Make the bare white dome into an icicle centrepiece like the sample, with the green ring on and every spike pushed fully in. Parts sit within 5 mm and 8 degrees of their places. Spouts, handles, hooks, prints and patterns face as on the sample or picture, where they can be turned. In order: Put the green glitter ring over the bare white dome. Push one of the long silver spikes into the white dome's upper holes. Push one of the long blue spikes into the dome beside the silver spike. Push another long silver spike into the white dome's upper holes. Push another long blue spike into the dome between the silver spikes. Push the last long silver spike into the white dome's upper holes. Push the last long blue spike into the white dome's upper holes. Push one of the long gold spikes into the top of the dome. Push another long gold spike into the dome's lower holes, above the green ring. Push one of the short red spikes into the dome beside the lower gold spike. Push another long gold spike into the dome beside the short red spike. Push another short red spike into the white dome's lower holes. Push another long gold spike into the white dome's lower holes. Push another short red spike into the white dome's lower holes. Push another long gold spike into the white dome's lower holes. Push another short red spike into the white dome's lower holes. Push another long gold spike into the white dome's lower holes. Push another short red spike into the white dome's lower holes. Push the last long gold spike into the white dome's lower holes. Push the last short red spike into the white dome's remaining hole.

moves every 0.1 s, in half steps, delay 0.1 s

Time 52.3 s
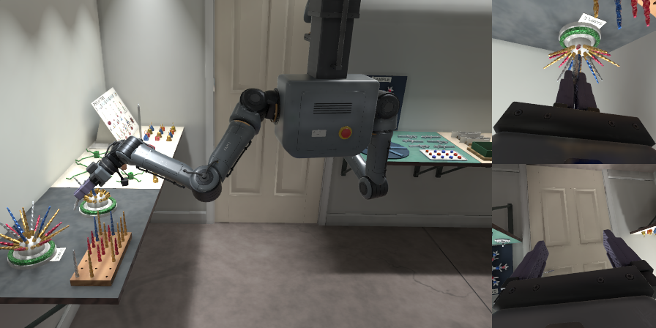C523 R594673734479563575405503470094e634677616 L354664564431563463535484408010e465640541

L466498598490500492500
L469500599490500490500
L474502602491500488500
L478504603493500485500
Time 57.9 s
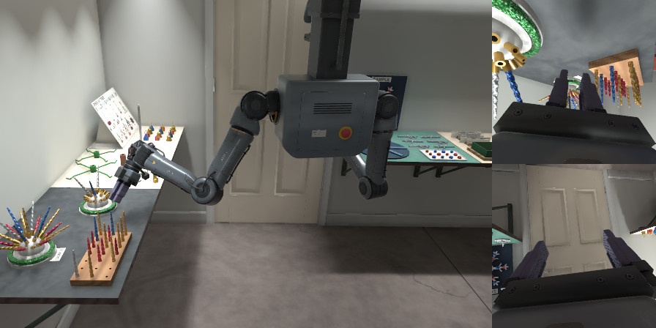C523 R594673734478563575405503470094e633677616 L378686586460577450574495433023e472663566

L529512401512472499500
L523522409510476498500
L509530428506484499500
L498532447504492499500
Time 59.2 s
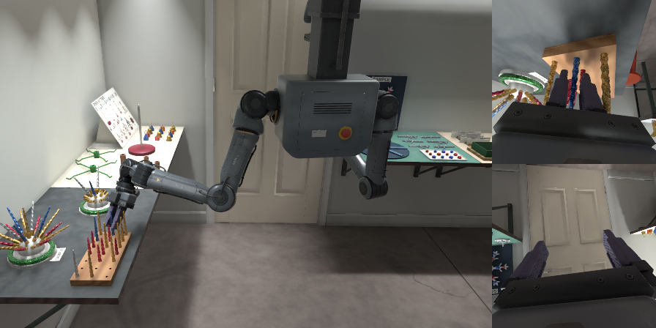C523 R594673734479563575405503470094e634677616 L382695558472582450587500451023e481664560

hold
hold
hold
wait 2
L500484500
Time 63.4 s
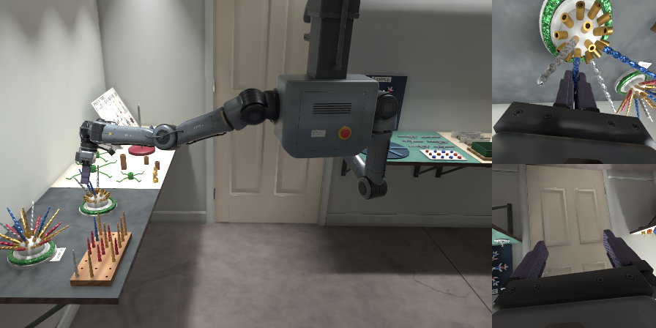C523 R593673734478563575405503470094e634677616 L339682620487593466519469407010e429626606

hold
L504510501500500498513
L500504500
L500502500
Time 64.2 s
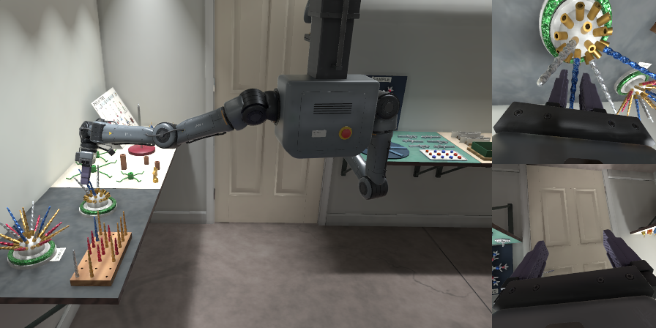C523 R594673734478563575405503470094e634677616 L339682620488593466519469407023e429624607

hold
L503484505
L507466511
L509446514500500502500
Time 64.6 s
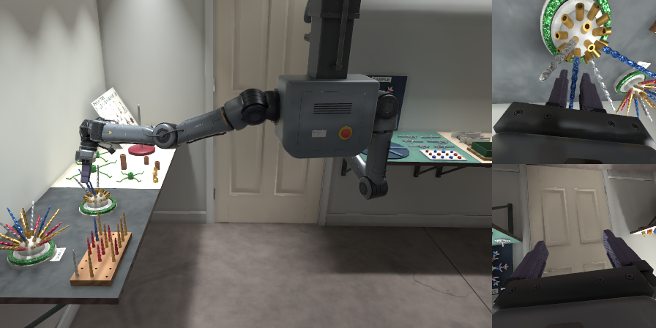C523 R594673734479563575405503470094e634677616 L340679621488593466519469407023e429625607

L512434508503500505500
L510436479502498508500
L509448447500498508500
L504464417498498509500
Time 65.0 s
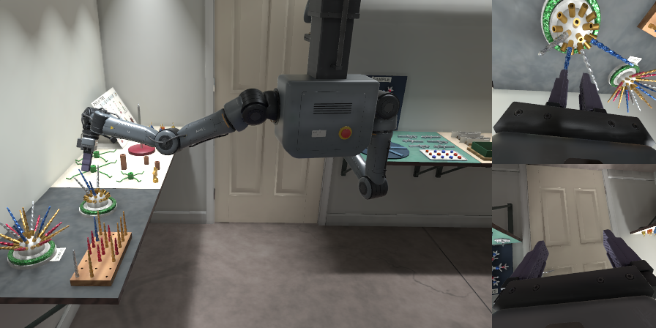C523 R594673734479563575405503470094e634677616 L342665617483593468521471407023e431631603

L502478397498500509500
L500488391497500507500
L500496391497498507500
L500500391e511508446
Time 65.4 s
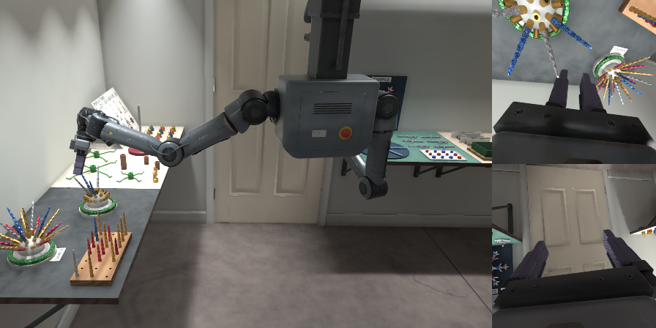C523 R594673734478563575405503470094e633677616 L342662594478591466523472407023e435637592

L500502391499500504500e509504447
L503502393499500504500e511504446
L507504392
L509506393500500502500
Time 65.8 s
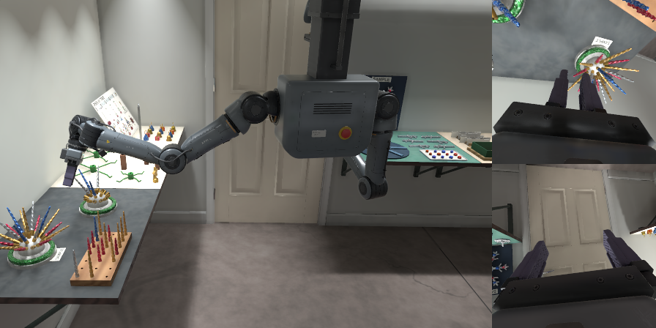C523 R594673734478563575405503470094e633677616 L342662570475591466524472407023e437637580

L511506393503500503500
L513504395503498503500
L518506396502498502500
L522508397504500501500
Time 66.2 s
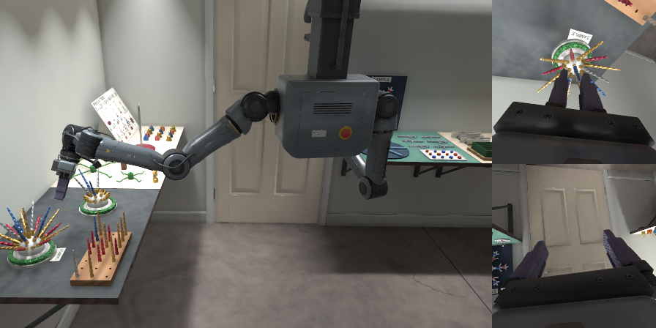C523 R594673734478563575405503470094e633677616 L345664547474591468525475407023e441638569

L526506396506500501500
L533508398508498500500
L537508401508498500500e518490459
L545512406510500500500
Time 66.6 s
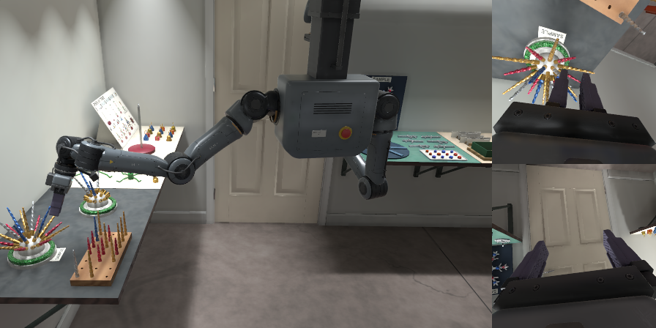C523 R594673734478563575405503470094e633677616 L352666524474593474526481405023e445637560

L549516409512500499500
L558526419514498499500
L562534431516498498500
L558550448516500500500
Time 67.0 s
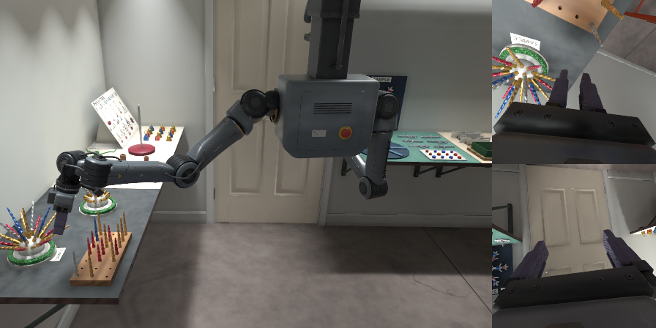C523 R594673734478563575405503470094e633677616 L363671506474595484526491404023e449637554

L548566467515500501500
L533576484511498502500
L517578494
L506568501502500502500
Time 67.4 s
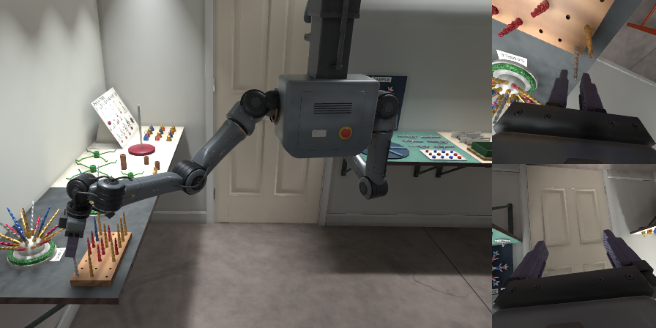C523 R594673734479563575405503470094e634677616 L371687501474596492527500404023e456642551

L502550502
L502534500
L502524500
L500512500
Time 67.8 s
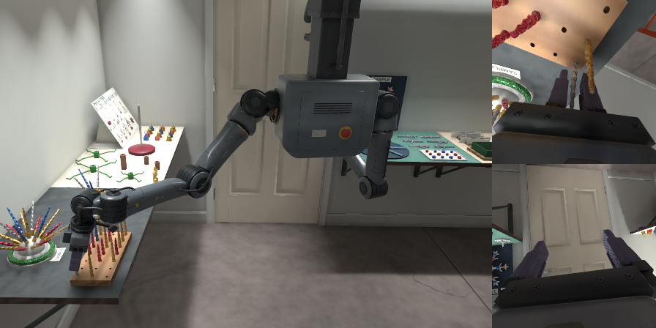C523 R594673734479563575405503470094e634677616 L372695501473596493526500404023e458644550

hold
hold
L500500500500500500477
hold
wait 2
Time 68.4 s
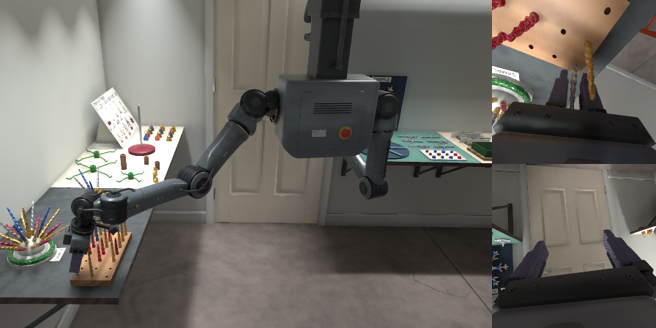C523 R594673734479563575405503470094e634677616 L372696501473596493526500404019e458644550

hold
hold
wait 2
L498482500
L497466505
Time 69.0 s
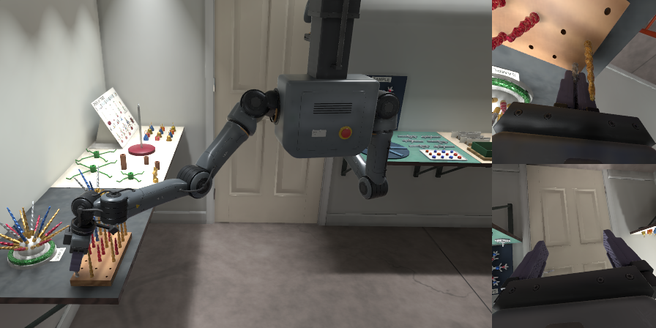C523 R594673734479563575405503470094e634677616 L372695501473596493526500404009e458644550

L487460523497500505500e493508516
L476462548497502513500e497524531
L470468576496504517500
L470474593494504520500
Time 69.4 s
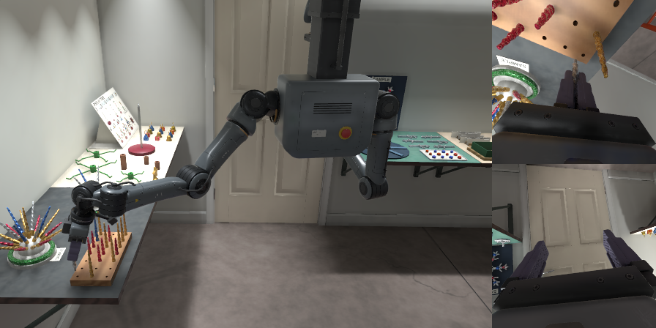C523 R594673734479563575405503470094e634677616 L368687508467594491526500403009e457649557

L471478601497506521500
L476480604499508523500
L482482604499506521500
L487484607500508520500
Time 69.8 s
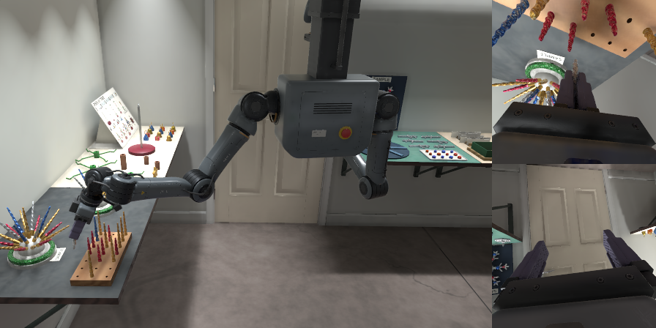C523 R594673734479563575405503470094e634677616 L363682531452587490521501402009e462659571

L491488607502510518500
L495490608503510516500
L499490607505508515500e530526542
L502490608507508513500e531524538
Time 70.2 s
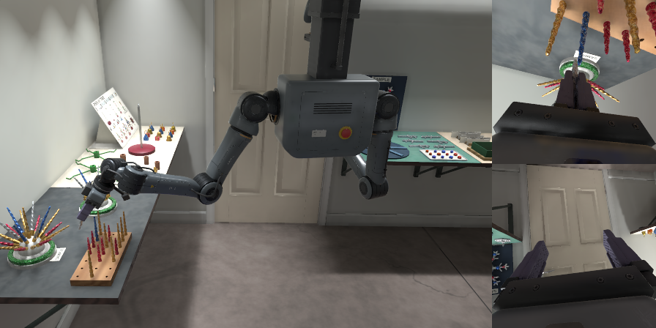C523 R594673734479563575405503470094e634677616 L362679554440580495515505401009e469667582

L506492607507510511500e528520541
L506492609508512510500e526518541
L506492609508510508500
L507490607508510507500
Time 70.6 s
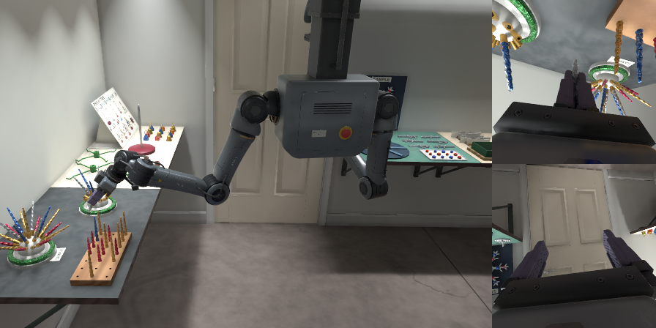C523 R594673734479563575405503470094e634677616 L363677578434575504507511401009e475671590

L507490605509510504500
L506492599509510504500
L502492584507508503500
L502496565507506503500
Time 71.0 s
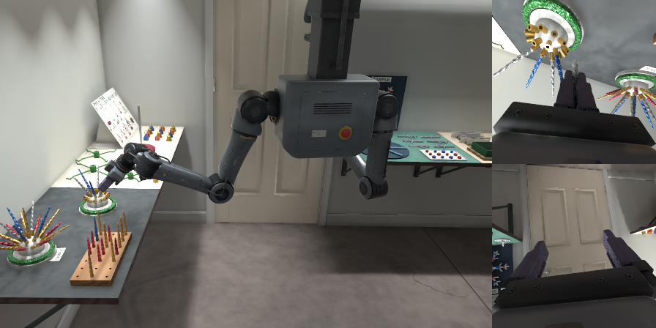C523 R594673734479563575405503470094e634677616 L365675601432572513500517401009e478672596

L500500545507506503500
L498504527
L497504513
hold
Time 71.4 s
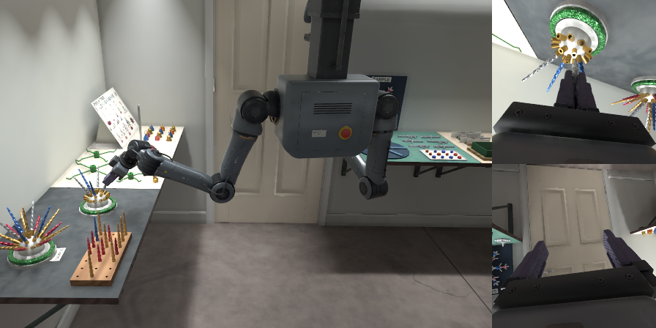C523 R594673734479563575405503470094e634677616 L365675610431571517496520402009e479672596

hold
hold
L494508501
L490516502
